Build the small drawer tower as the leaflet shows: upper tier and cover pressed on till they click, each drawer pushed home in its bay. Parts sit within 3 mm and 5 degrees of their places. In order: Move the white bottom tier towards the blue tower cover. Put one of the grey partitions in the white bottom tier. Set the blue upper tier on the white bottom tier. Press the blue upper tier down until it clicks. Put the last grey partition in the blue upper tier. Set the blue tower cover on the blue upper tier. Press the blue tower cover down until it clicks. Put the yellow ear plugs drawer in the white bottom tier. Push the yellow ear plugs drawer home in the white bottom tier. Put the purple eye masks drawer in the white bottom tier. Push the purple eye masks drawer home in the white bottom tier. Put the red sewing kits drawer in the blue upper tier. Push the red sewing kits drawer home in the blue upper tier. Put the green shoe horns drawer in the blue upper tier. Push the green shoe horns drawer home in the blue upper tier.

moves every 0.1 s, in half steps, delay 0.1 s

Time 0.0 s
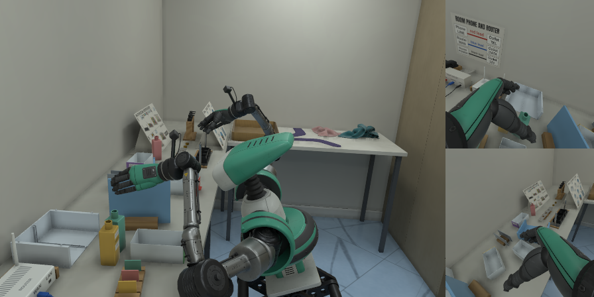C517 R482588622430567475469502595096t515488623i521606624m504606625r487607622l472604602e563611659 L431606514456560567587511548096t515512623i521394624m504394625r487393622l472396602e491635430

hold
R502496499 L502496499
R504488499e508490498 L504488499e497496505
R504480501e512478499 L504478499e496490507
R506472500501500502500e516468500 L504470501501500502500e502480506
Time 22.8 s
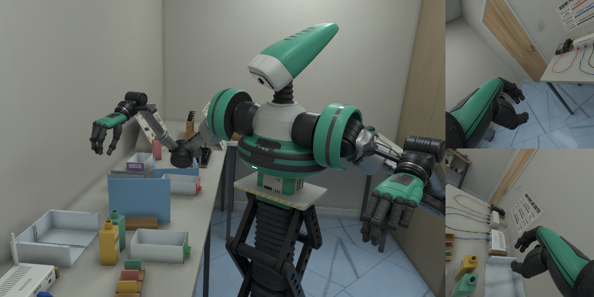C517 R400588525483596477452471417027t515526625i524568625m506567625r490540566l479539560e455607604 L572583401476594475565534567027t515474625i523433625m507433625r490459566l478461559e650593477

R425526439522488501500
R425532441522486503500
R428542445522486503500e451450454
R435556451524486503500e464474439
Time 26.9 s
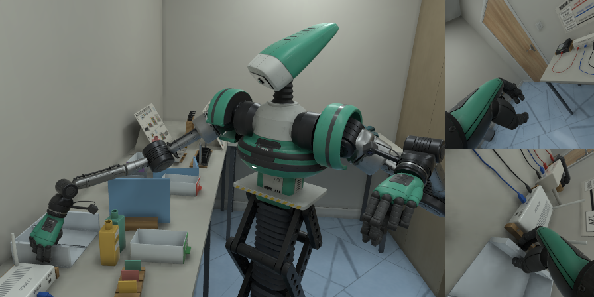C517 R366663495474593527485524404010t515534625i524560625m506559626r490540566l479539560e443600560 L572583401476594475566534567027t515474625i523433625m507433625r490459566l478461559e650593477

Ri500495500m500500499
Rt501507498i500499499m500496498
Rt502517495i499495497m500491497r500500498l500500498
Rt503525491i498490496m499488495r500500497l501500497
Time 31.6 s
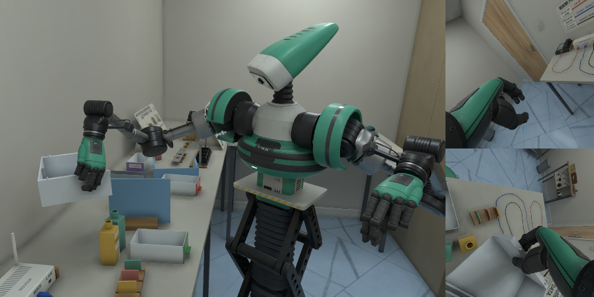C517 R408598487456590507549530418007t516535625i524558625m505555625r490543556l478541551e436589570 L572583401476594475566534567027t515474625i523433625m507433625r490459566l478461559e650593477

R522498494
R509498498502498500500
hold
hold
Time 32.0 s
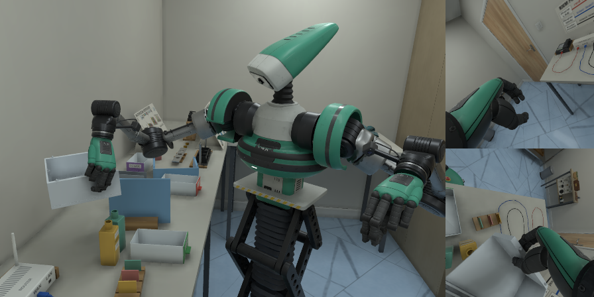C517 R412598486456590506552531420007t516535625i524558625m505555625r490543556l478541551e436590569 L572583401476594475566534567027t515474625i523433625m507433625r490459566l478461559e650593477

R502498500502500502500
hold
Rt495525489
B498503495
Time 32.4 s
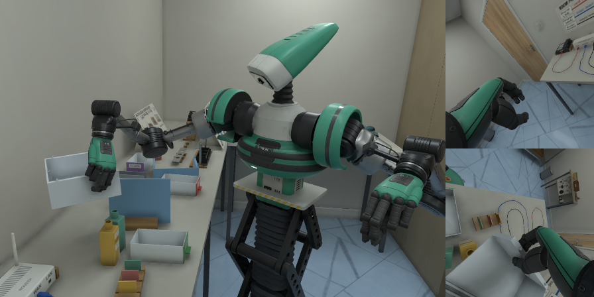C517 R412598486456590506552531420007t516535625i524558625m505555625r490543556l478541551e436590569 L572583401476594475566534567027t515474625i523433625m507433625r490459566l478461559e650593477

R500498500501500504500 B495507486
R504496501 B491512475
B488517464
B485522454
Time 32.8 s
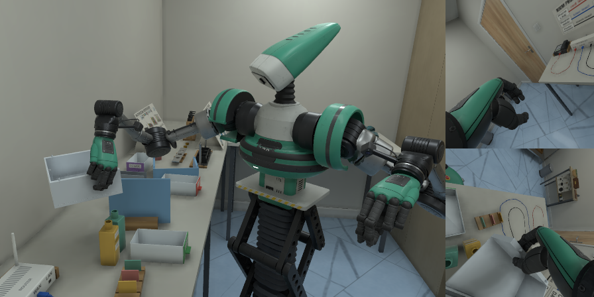C517 R414598496456589509546531417007t514535624i524558625m505556625r490543556l478541551e444590577 L567583399475594477570534563027t515474625i523433625m507433625r490459566l478461559e652593470

B482526446
B480530439
B478533432
B477536427
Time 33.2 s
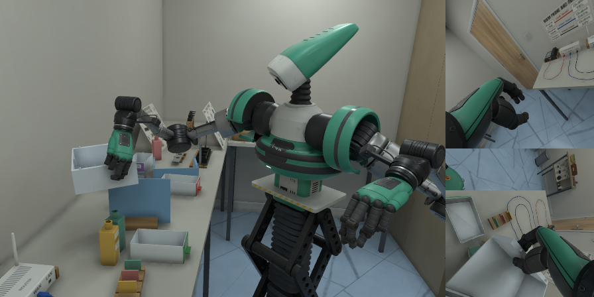C517 R423598520459589517530531410007t514535624i524558625m505556625r490543556l478541551e468590594 L557583397471594482580534549027t515474625i523433625m507433625r490459566l478461559e652593450

B475538423
B475539421
B475539420
B475539421
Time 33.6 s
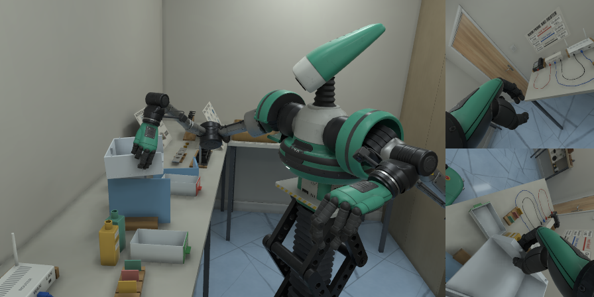C517 R439598543463589525511531405007t514535624i524558625m505556625r490543556l478541551e502590608 L545583396468594488589534531027t515474625i523433625m507433625r490459566l478461559e647593426

B475538423
B477536427
B478533432
B480530439
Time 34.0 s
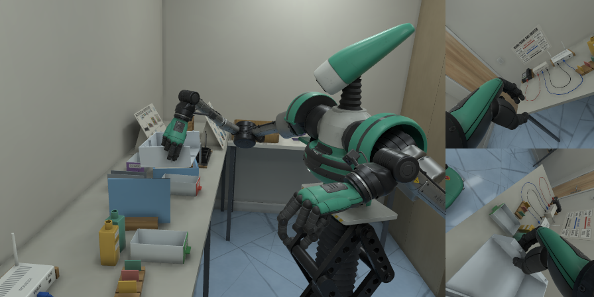C517 R464598567470589533487531406007t514535624i524558625m505556625r490543556l478541551e536590614 L530583398466594497594534508027t515474625i523433625m507433625r490459566l478461559e638593404

B482526446
B485522455
B488517465
B492512475
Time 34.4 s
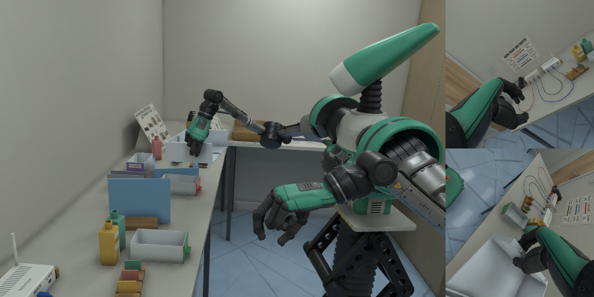C517 R479598577475589537475531408007t514535624i524558625m505556625r490543556l478541551e559590614 L522583400466594501594534496027t515474625i523433625m507433625r490459566l478461559e630593392

B495506485
hold
hold
hold
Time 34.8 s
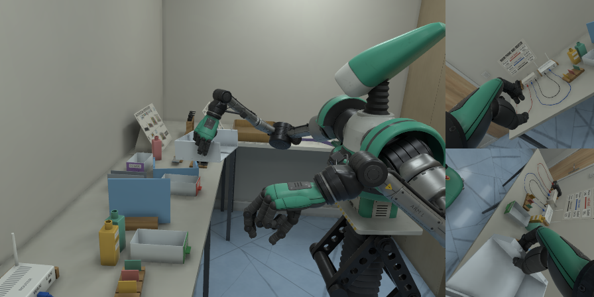C517 R483598580476589538471531409007t514535624i524558625m505556625r490543556l478541551e563590614 L520583402466594502594534493027t515474625i523433625m507433625r490459566l478461559e628593390

hold
hold
hold
hold
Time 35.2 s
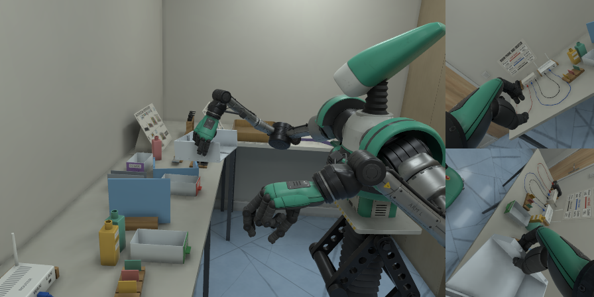C517 R483598580476589538471531409007t514535624i524558625m505556625r490543556l478541551e563590614 L520583402466594502594534493027t515474625i523433625m507433625r490459566l478461559e628593390

hold
R502512499
R503528498
R508552497503498500500
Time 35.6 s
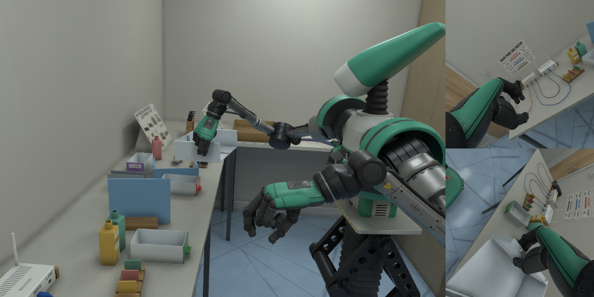C517 R483601579476589538471531409007t514535624i524558625m505556625r490543556l478541551e564591614 L520583402466594502594534493027t515474625i523433625m507433625r490459566l478461559e628593390

R512570496504496502500
R515582493504490502500
R513586495502484503500t498525490m500488494
R512586496502480506500
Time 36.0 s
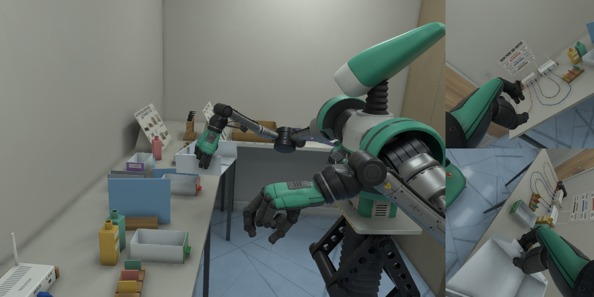C517 R485616578473589537476531408007t514535624i524558625m505556625r490543556l478541551e571597617 L520583402466594502594534493027t515474625i523433625m507433625r490459566l478461559e628593390

R510584497503478508500
R507574499504478505500
R506564501504482505500
R503546500504488505500
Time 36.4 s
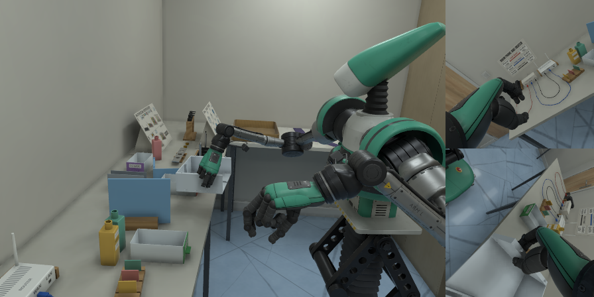C517 R486634578464588533490531405007t515535625i524558625m506556625r490543556l478541551e578601618 L520583402466594502594534493027t515474625i523433625m507433625r490459566l478461559e628593390

R503530500502492503500
R503512500
R502502499503498500500
R502498499
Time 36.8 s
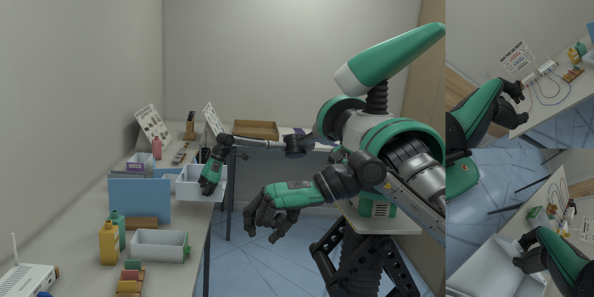C517 R486640578461587531494531405007t515535625i524558625m506556625r490543556l478541551e579602618 L520583402466594502594534493027t515474625i523433625m507433625r490459566l478461559e628593390

hold
hold
hold
hold
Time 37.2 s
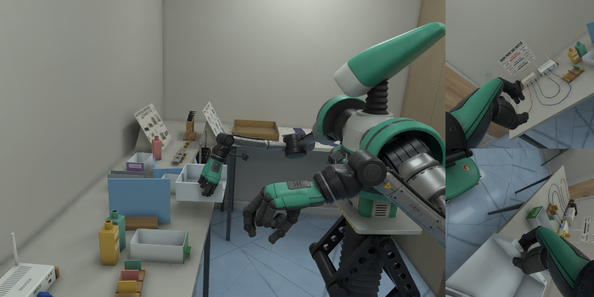C517 R486640577461587531494531405007t515535625i524558625m506556625r490543556l478541551e579602618 L520583402466594502594534493027t515474625i523433625m507433625r490459566l478461559e628593390

hold
R503496500
hold
hold
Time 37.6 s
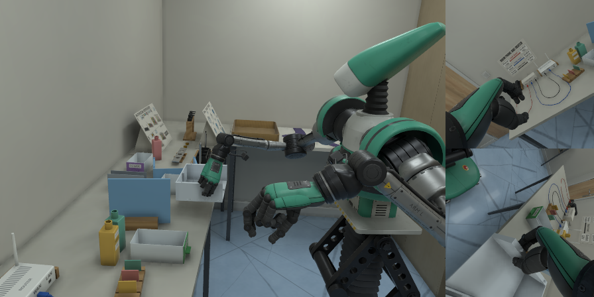C517 R487640578461587531494531405007t515535625i524558625m506556625r490543556l478541551e579602618 L520583402466594502594534493027t515474625i523433625m507433625r490459566l478461559e628593390

R500498500
hold
R500502500
R500512497
R498528494502498503500
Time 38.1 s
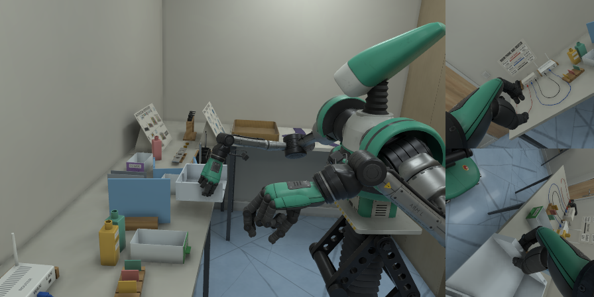C517 R486641577461587531494531405007t515535625i524558625m506556625r490543556l478541551e579602618 L520583402466594502594534493027t515474625i523433625m507433625r490459566l478461559e628593390

R497542492
R492550493505498503500
R488552494
R482548496502498503500
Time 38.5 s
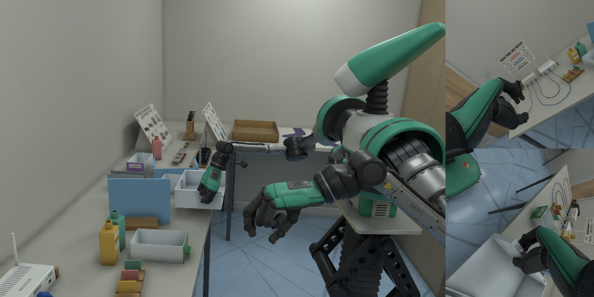C517 R485650576460586531495532405007t515535625i524558625m506556625r490543556l478541551e579606615 L520583402466594502594534493027t515474625i523433625m507433625r490459566l478461559e628593390

R476538501
R470530503
R468522505
R469516506
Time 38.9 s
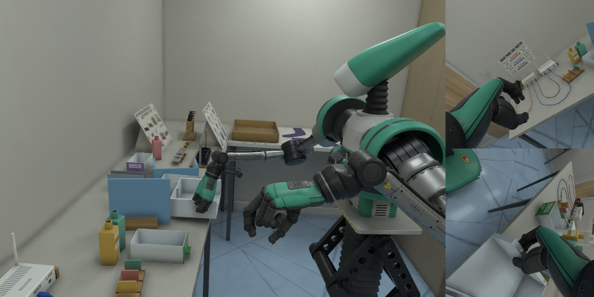C517 R478660577459586530495531405007t515535625i524558625m506556625r490543556l478541551e575608610 L520583402466594502594534493027t515474625i523433625m507433625r490459566l478461559e628593390

R472512507
R478510504
R487510503
R492508503
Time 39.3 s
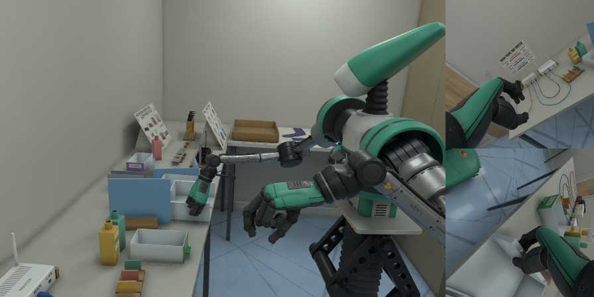C517 R473662578459586530496531405007t515535625i524558625m506556625r490543556l478541551e571608607 L520583402466594502594534493027t515474625i523433625m507433625r490459566l478461559e628593390

R498506501
R500504500
hold
hold
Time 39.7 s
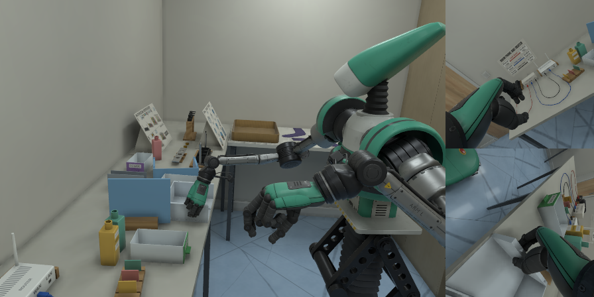C517 R472663578458586530495531405007t515535625i524558625m506556625r490543556l478541551e571609606 L520583402466594502594534493027t515474625i523433625m507433625r490459566l478461559e628593390

hold
R501504502502500499500t498513496i499494498m500494497
Rt500501500i500500501m500500501
Rt500499500i500501500m500501500
R501502502t500499500i500502500m500502500
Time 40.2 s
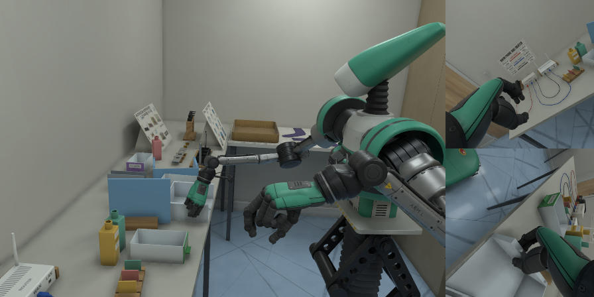C517 R472664578459586530495531405010t515533625i524559626m506556625r490543556l478541551e571609606 L520583401466594502594534493027t515474625i523433625m507433625r490459566l478461559e628593390

Rt500499499i500502499m500503499
Rt500498500i500503500m500503500
R500500500t500493500i500509500m500509501r500498503l500499502
Rt500493500i500509500m500509501r500497504l501497503
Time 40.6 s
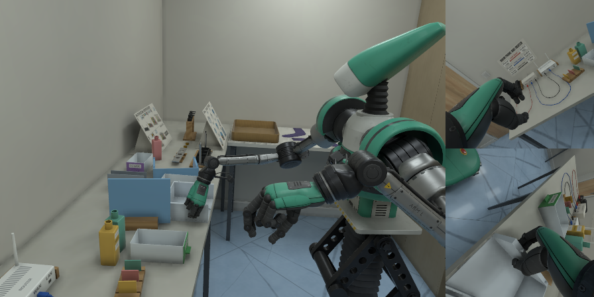C517 R472664578459586531495532405021t515528625i524566625m506564625r490542558l478541553e571609606 L520583402466594502594534493027t515474625i523433625m507433625r490459566l478461559e628593390

Ri500505500r500498506l500498505
hold
Rl501500503
Rr500500502l501500502
